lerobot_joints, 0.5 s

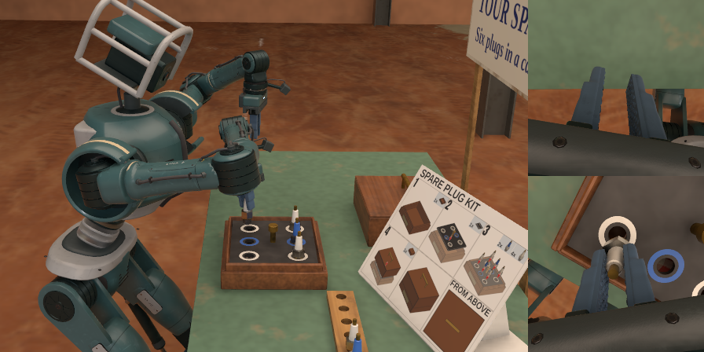R joints 102 7 -89 118 93 -79 53, 291 77 126, 11 18 -98, 85 -52 0, 15. L joints 92 101 -57 132 114 -115 37, 234 391 210, 0 0 -100, 1 -100 0, 22. Torso joints 299. Base. Camera 698 -1513 841, -21 91 -36, 97 23 1
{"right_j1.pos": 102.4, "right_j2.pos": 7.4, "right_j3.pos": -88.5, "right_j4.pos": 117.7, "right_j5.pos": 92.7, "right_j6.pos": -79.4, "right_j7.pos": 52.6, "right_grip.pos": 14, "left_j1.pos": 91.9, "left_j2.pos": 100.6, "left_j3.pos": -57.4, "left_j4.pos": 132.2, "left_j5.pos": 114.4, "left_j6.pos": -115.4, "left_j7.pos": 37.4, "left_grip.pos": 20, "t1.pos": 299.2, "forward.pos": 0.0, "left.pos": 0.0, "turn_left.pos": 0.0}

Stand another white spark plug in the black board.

{"right_j1.pos": 99.4, "right_j2.pos": 6.3, "right_j3.pos": -91.5, "right_j4.pos": 115.9, "right_j5.pos": 89.4, "right_j6.pos": -77.4, "right_j7.pos": 51.9, "right_grip.pos": 0, "left_j1.pos": 91.9, "left_j2.pos": 100.5, "left_j3.pos": -57.4, "left_j4.pos": 132.2, "left_j5.pos": 114.4, "left_j6.pos": -115.4, "left_j7.pos": 37.4, "left_grip.pos": 20, "t1.pos": 299.2, "forward.pos": 0.0, "left.pos": 0.1, "turn_left.pos": 0.0}
